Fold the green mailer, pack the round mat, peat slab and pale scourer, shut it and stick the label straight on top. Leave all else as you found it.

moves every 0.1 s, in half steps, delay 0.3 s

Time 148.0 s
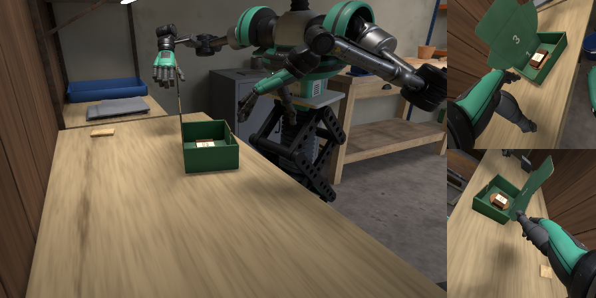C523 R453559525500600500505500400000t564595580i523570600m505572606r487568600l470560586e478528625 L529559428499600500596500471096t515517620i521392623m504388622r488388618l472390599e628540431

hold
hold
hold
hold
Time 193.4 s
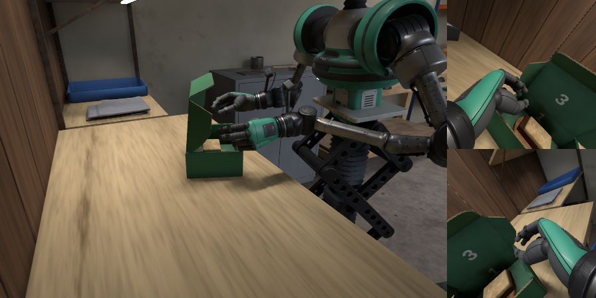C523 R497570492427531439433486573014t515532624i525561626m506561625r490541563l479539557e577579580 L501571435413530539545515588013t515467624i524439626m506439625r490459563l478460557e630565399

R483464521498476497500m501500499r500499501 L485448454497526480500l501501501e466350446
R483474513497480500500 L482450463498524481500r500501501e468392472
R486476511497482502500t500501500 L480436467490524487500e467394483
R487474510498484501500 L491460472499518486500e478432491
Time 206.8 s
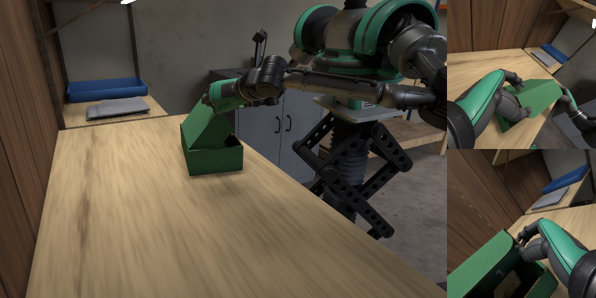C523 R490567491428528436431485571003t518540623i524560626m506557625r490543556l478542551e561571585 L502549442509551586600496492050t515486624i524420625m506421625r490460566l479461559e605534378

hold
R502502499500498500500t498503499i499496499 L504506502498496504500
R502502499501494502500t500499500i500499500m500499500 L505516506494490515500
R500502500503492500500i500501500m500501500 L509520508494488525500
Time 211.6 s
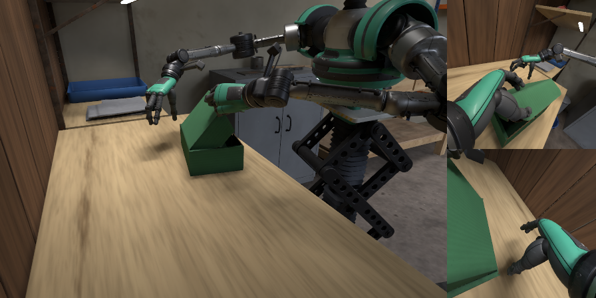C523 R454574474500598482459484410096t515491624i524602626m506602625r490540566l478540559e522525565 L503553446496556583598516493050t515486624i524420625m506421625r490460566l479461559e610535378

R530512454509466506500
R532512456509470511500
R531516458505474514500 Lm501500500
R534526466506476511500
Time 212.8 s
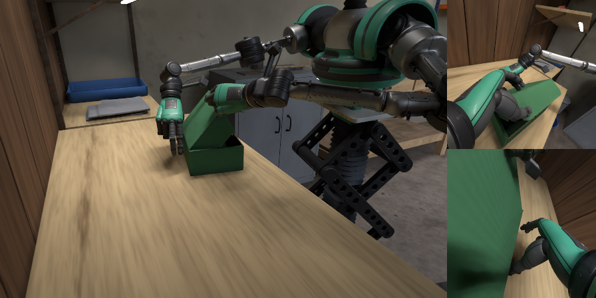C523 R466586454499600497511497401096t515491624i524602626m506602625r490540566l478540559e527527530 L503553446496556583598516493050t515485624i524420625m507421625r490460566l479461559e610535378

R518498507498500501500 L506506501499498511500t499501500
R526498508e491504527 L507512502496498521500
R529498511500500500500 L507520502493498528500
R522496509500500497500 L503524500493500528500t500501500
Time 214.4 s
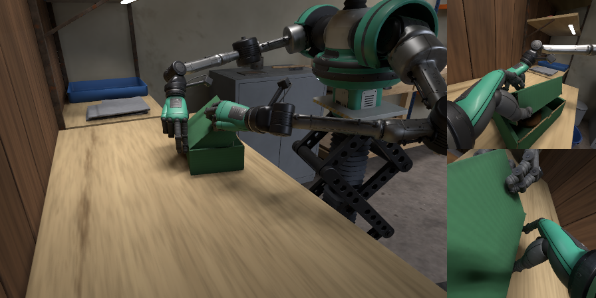C523 R470586455500600497512497401086t513497625i523596627m506599625r490540563l479540557e525527538 L501567446479558579590543492052t517487624i524420625m506420625r490460566l479461559e615548384

Rt503498500i500504499m500502500r500500502l500500501 L508524501e497520512
Rt503499500l500500502 L508522501500498497500t497497499m500501500e493510508
Rr500500502 L508518504499498486500t501493499i500503500m499503500r500500499l500500499e483482488
L509514506497496472500t502488499i500505500m499506499r500500497l500500497
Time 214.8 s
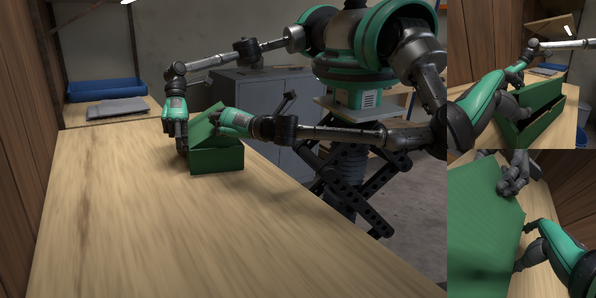C523 R470586455500600497512497401091t512494625i523599626m506600625r490541561l479540555e525528538 L503571447476557578587549491053t515487625i524420625m507419625r490460566l479461559e618553386

Rt502501501m500499500 L510512507493494465500l501500497
Rr500500499 L510514507489494463500t501491500i500502500r500500497
Rl501500499 L512516506488494464500t500494500i500499500m499506500r500500497l501499498
Rt503498500i501501500m500502500r500500502l500500502 L511516504488496464500t500495500m499505500l500500498
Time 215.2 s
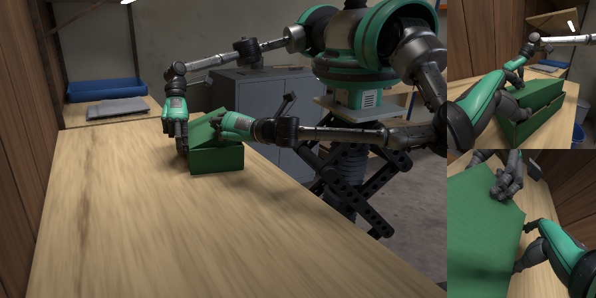C523 R470586455500600497512497401093t512493624i523601626m506601625r490541563l478540557e525527538 L504574447479560578591541492052t515487624i524423625m507418625r490460564l479461558e617548384

Rm500502500r500499503l500500502 L510514503489496466500t500497499i500498500m499505500r499499498l500499498
Rt503497500r500500502 L508512501491498469500i499500500m499506500
Rt502498500r500500502l501500501 L506512501493498475500t500501500i500499500m499504500r500499500l500499500
L506510501495500481500t500504500i500498500m499502500r500500504l500501503
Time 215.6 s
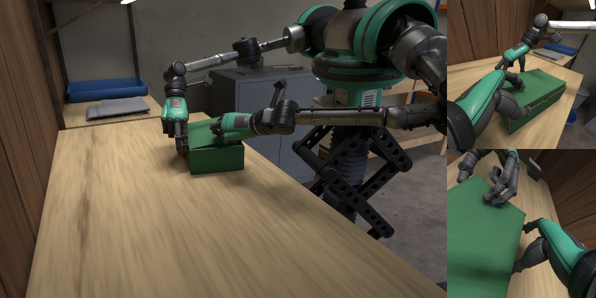C523 R470586455500600497512497401093t513493625i523601626m506601625r490541563l479540557e525527538 L506576448491568573598519494049t515484625i524424625m507417625r491460561l479460555e612536378

L503496500l500501503
L506482501i500498500m499502500r500500502
Rt501499500 L504458502r500500502l500500502
L503440500r500500502
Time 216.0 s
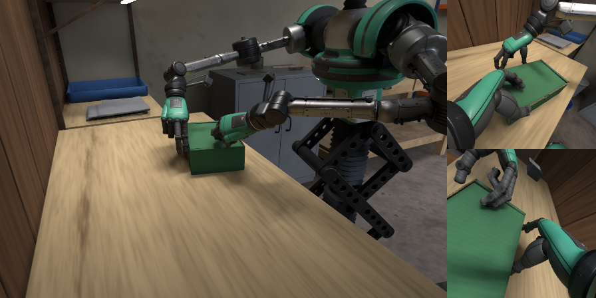C523 R470586455500600497511497401095t515491624i524601626m506602625r490540566l479539559e525527538 L507578448502572570600502495047t515483624i523423625m507420625r490459561l479460555e609535378

L503454500m500499500l500500502
Lm500499500r500500502
L503498500
Rt500501501
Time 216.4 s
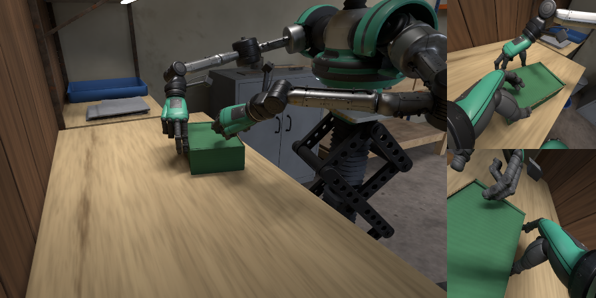C523 R470586455500600497511497401096t516490624i524601626m506602625r490540566l479539559e525527538 L507571449504572569600500495050t515485624i523421625m506421625r490459565l478461558e608533378

hold
hold
Rt500502501
R508496501
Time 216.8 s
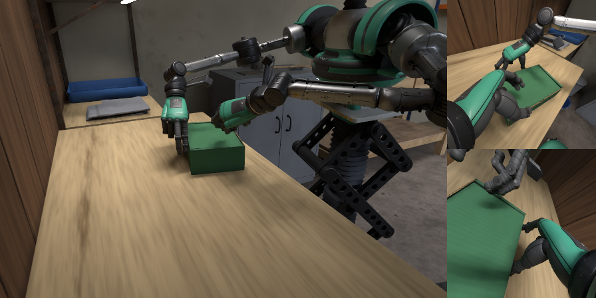C523 R470586455500600497511497401096t516490624i524601626m506602625r490540566l479539559e525527538 L507569449504572569600500495050t515485624i523421625m506420625r490459566l478461559e608532377

hold
hold
hold
R506484511500502497500t500502500m500498500 L509494486491510504500t500497500i500503500m500503500
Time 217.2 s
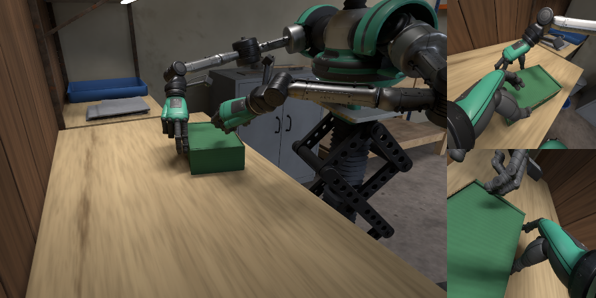C523 R470586455500600497511497401095t515492624i524601626m506602625r490540566l479539559e525527538 L507569449504572569600500495050t515485624i523421625m506420625r490459566l478461559e608532377

R503468518502504493500t500507500i500495500m500492500 L516488468479518509500t500495500i500505500m500505500
R501450514502504493500t500511500i500491500m500488500 L520484457474524512500m500505500
R503444508i500493499m500488500 L521486459474524512500t500496500i500505500m500505500
R504438502t500507499m500488500 L521488459476526511500t500497500i500505500m500505500
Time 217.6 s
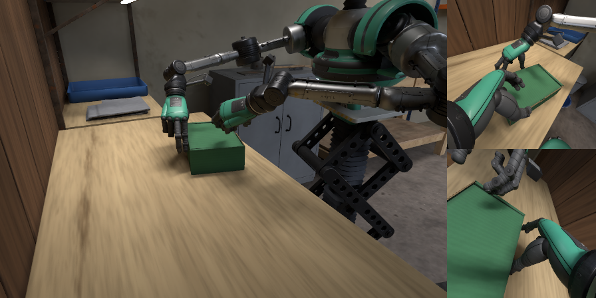C523 R470584455502600497511497401093t515493624i524601626m506601625r490540566l479539559e524527538 L508568447505575566600501491047t515484624i523422625m506422625r490459566l478461559e609532377

R504442509t500510500i500495499m500488500 L520488460473524511500t500497500
R514456537503504498500t500511500i500490500m500488500 L519488463476524511500t500501500i501500500m500501500
R526474573505510494500t500511500i500489500m500488500e487490585 L519488465477522510500t500496500i500502500m500502500r500500499l501500499
R535484602504516495500t500510500i500489500m500488500e489494624 L519488465477522510500t499498500i500501500m500501500l501500500
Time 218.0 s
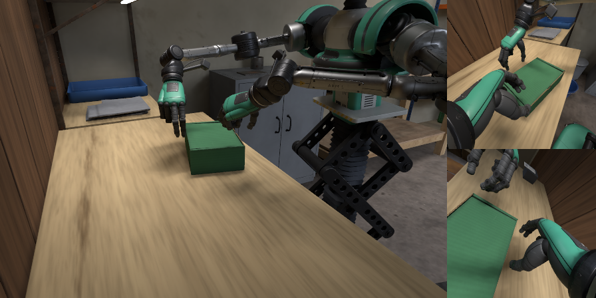C523 R469573456504600498509498400068t515505624i524591626m506585625r490540566l479539559e523522539 L511566438509586551596506474036t516479624i523429625m506429625r490459566l478461559e611527376

R541484612502520499500t500509500i500489500m500488500e502494637 L520486464476524511500t500498500i500502500m500502500
R545486614501522502500t500509500i500488500m500489500e517496638 L522488460473524511500i500499500m500499500
R545484614500522503500t500510500i500487500m500494500e530494628 L524488459473524511500i500499500
R545486614500522503500t500511500m500496500e540494618 L523488457474524512500
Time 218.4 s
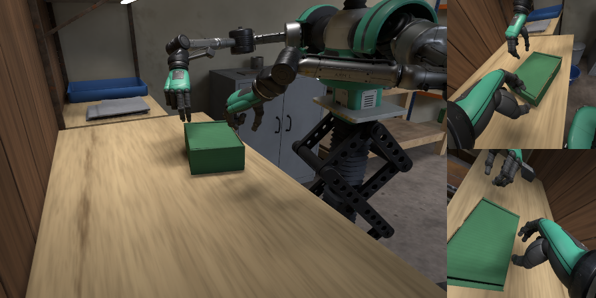C523 R474568471506600500502500400040t515519625i524578626m506570626r490540566l479539559e521519556 L514563430509594534590507458032t515477624i524430625m506431625r490459566l479461559e613524375

R545484614501522502500t500504499i500497499m500496499r500500499e549492611 L522488460476524511500
R546488616501522502500i500498500m500499500e556490603 L522490460473524511500
R543486616502522503500t500500499i500499500 L521490461473524511500
R543486616502522503500t500505499i499496499m500498499 L517492469482518509500
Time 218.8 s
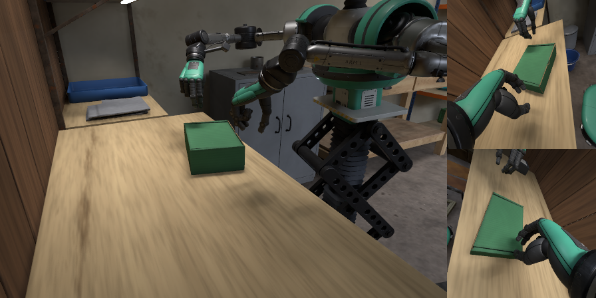C523 R482564493504600499486499401017t515531625i524564626m506561626r490540566l479539559e527518585 L518561421505599516582505442032t515477624i524430625m506430625r490459566l479461559e616519375

R543484616501522502500t501510498i499495498m500496498r500500497l500500497
R545486614501522502500t500498501i500499500m500501500r500500499l500499500 L506500498498502501500
R543486616501522502500t500496501i500502501m500502501r500500501
R532490584501516502500t499500500i500500501m500501500r500500501l500500501 L503500500
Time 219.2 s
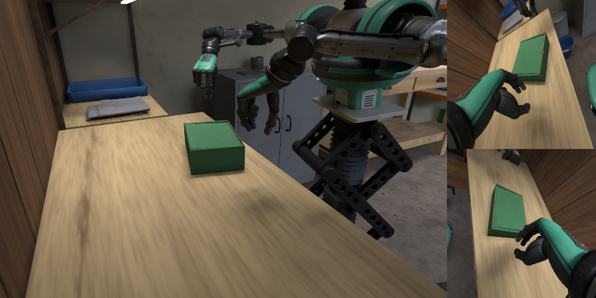C523 R489562513501600499473500404014t515532624i524562625m506560625r490540566l479539559e541515607 L521559414500600501573500432032t515477624i524430625m506430625r490459566l479461559e620515375

R517496542t500499500i500501500m500501500r500500501l500500501
Rt500503499i500498499m500499499 L503502498
Rt501507499i500497499m500497499r500500498l500501498
Rt501508498i500496499m500496499r500500497l501500497
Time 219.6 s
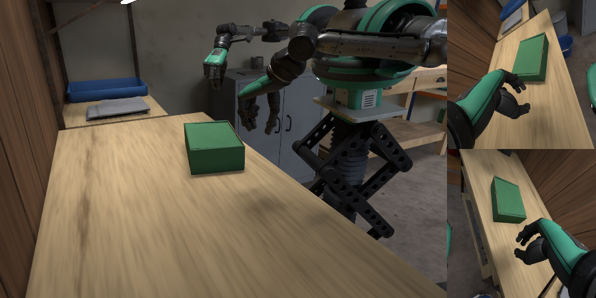C523 R498559534499600499459499409011t515534624i523561625m506559625r490540565l479539559e560513621 L521559414500600500572500431032t515477624i524430625m506430625r490459566l479461559e620515375

Rl501501497
Rt499494502i500502501m500504502r500500502l500500502
R505500504r500500502l500500502
hold
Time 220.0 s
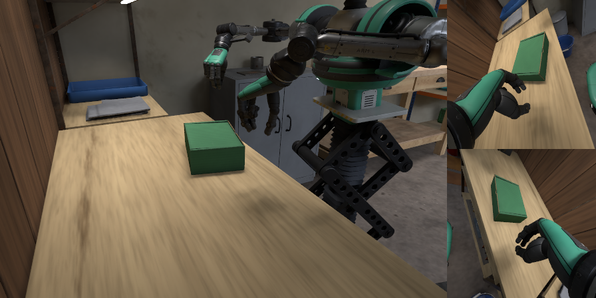C523 R497559534500600500459500409003t516539623i523558624m506557624r491540564l479539557e561513622 L521559413500600500572500431032t515477624i524430625m506430625r490459566l479461559e620515374

Rm500501500r499500501l500500501
hold
Rr500500501
hold
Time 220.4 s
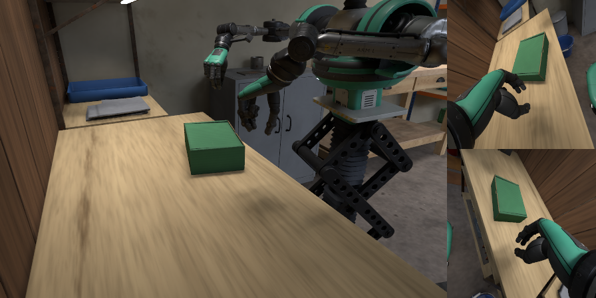C523 R498559535500600500459500409011t515534624i523560625m506560626r491540565l479539559e561513622 L521559414500600500572500431032t515477624i524430625m506430625r490459566l479461559e620514374

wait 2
Le481532502
Le480542503
Le482548503
L508500497500500500500e484552505
Le479566509
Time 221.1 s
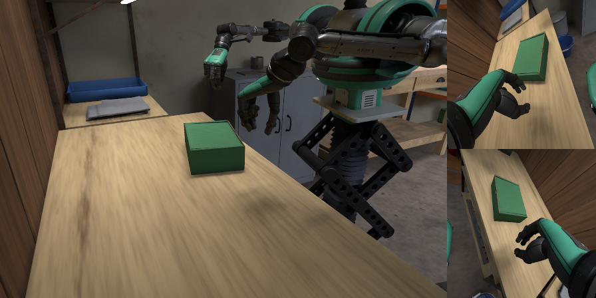C523 R498559535500600500459500409012t515533625i523560625m506560625r490540566l479539559e561513622 L521559414500600500572500431032t515477624i524430625m506430625r490459566l479461559e620515375

Le475582514
L506500498e473598521
Le469596526
Le473566521
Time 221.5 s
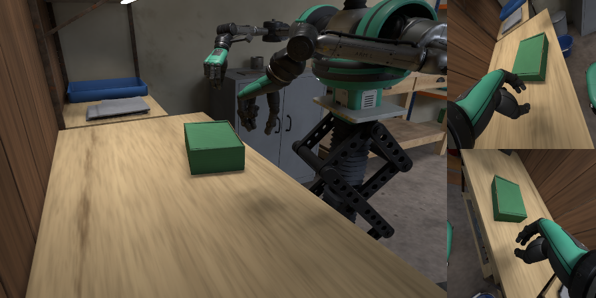C523 R498559535500600500459500409012t515533625i523560625m506560625r490540566l479539559e561513622 L521559414500600500572500431032t515477624i524430625m506430625r490459566l479461559e619521375

hold
hold
hold
R501502492 L507502492500498503500
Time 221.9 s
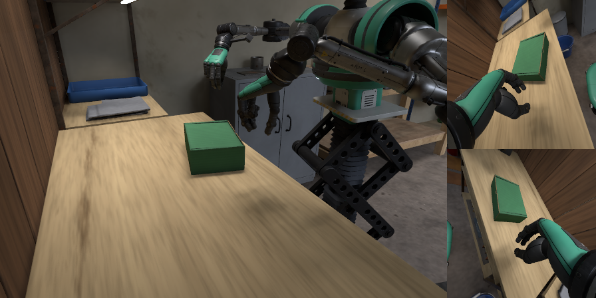C523 R498559535500600500459500409012t515533625i523560625m506560625r490540566l479539559e561513622 L521559414501600500572500431032t515477624i524430625m506429625r490459566l479461559e616537379

R487506457498504501500 L511502459502488509500
R472510418498506501500 L516504419502476516500e547518509
R465512391498508501500e399508431 L520504394505468519500
R461512384498508501500e401506420 L521506389505466519500
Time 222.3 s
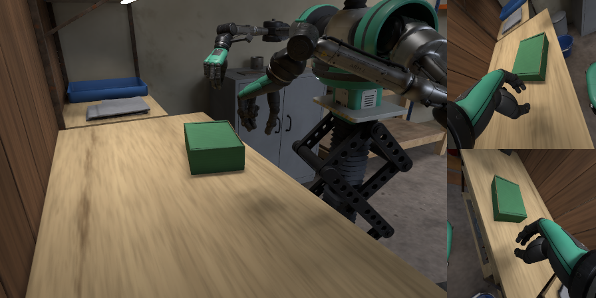C523 R498559534500600500459500409012t515533625i523560625m506560625r490540566l479539559e561513622 L521559413500600500572500431032t515477624i524430625m506429625r490459566l479461559e616537379

R461510386497508502500e410506415 L519504390503466520500
R465510396497508502500e422508414 L519504390500466520500
R479508433 L520504394502466519500
R493502470 L519502393503466520500
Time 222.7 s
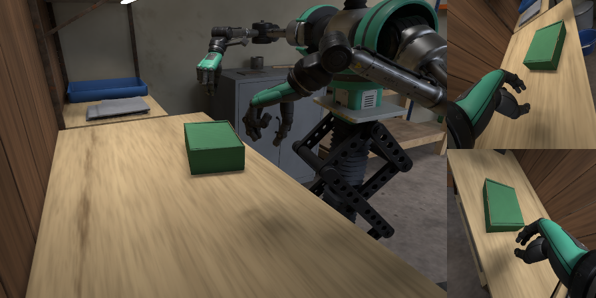C523 R491561516500600499455499411012t515533625i523560625m506560625r490540566l479539559e545514611 L524560395488599502584511447032t515477624i524430625m506429625r490459566l479461559e628545383

L520502394503468520500
L520504394501468522500
L518502395501466522500
L517504394503466520500
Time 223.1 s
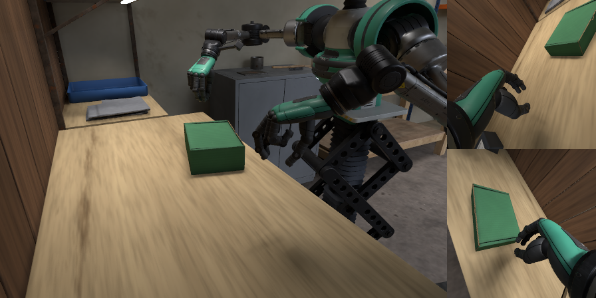C523 R485563501499600498452498412012t515533625i523560625m506560625r490540566l479539559e535515600 L526560373475597499592523468032t515477624i524430625m506429625r490459566l479461559e633553390

L516504392502466519500
L516504392502466519500
L515504395503466520500
L515504395503466520500
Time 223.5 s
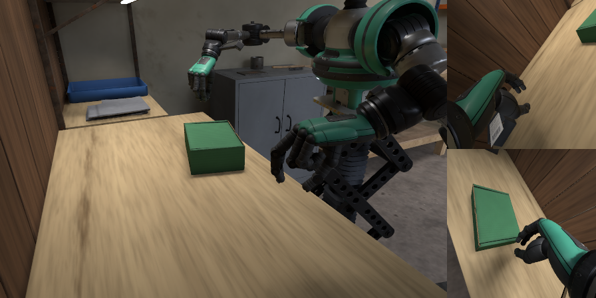C523 R486562502498600498452497412012t515533625i523560625m506560625r490540566l479539559e535515600 L530561351462592494592537490032t515477624i524430625m506429625r490459566l479461559e634558394

L517504394501466522500e474498489
L517502394501466522500
L517504394501466522500
L515502401502468519500
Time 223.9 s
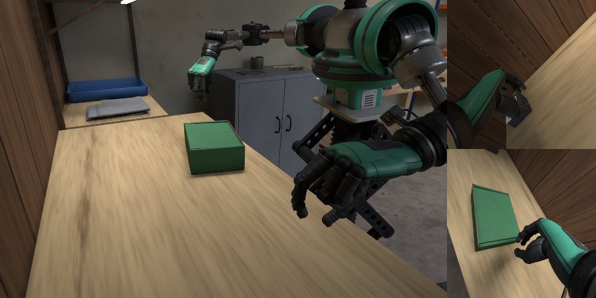C523 R485563501499600498452497412012t515533625i523560625m506560625r490540566l479539559e535515600 L532562330453587486586549512032t515477624i524430625m506429625r490459566l479461559e631560395

L509502436501478512500
L503498475
L502498499
hold
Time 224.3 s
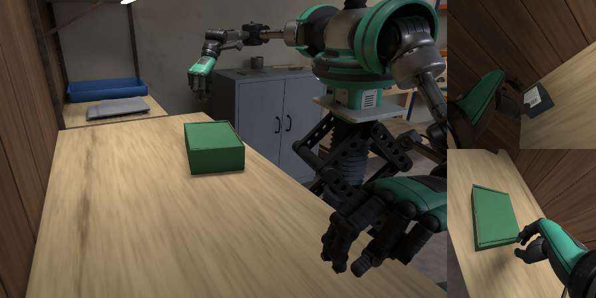C523 R485563501498600498452497412012t515533625i523560625m506560625r490540566l479539559e535515600 L535563308445580476574560531032t515477624i524430625m506429625r490459566l479461559e626560393

hold
hold
hold
L498502501
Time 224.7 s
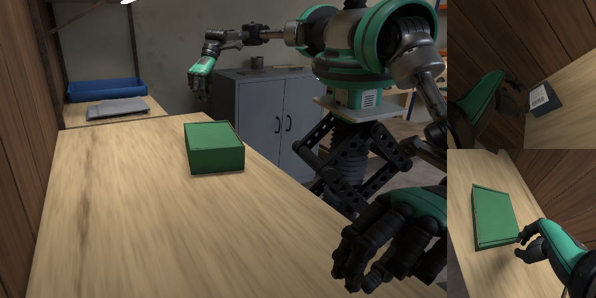C523 R485563502498600498452497412012t515533625i523560625m506560625r490540566l479539559e535515600 L536562305445579474572561534032t515477624i524430625m506429625r490459566l479461559e625559392

R502500499 L497500502
L498500501
hold
hold
hold
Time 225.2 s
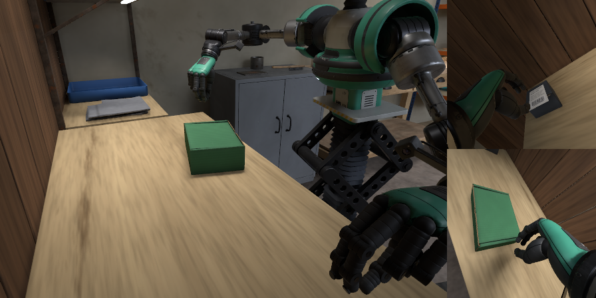C523 R485563501498600498452497412012t515533625i523560625m506560625r490540566l479539559e535515600 L535562305445579474572561534032t515477624i524430625m506429625r490459566l479461559e624559392

L498534497492502516500
L494568492485502529500
R503502500 L490594487484502538500
L486584485482500536500
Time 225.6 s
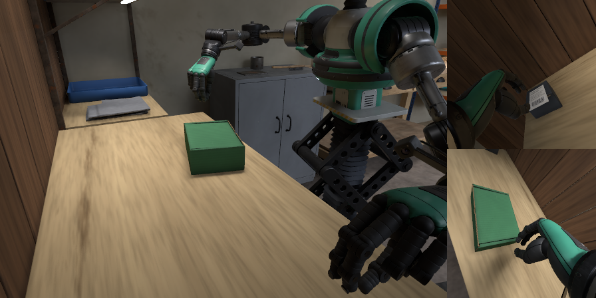C523 R485563501498600498452497412012t515533625i523560625m506560625r490540566l479539559e535515600 L535562304444579474571561534032t515477624i524430625m506429625r490459566l479461559e624559392

L476564485485500529500
L466536486490500520500
L465514484494500512500
L469506486
